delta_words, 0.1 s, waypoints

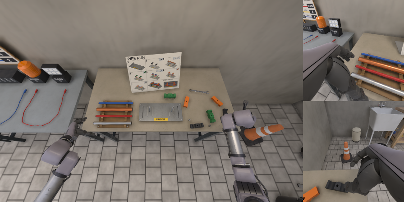R 572 701 252, 10 86 50, 93 9 -35, 26, tips 15 18 124, 23 75 125, 5 44 75, -11 40 66, -27 37 60. L -381 684 175, 41 85 34, 64 0 -76, 96, tips 15 12 123, 26 -105 124, 5 -106 125, -16 -106 122, -40 -102 103. Base. Head 0 63. Camera 853, 0 89 45, 100 0 0

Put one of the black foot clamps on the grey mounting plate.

R right 2 down 29 away 10 open 1t500499500i500500500m500500501r500500500l500500500 L right 0 tipaway 0 B501500500 E498500
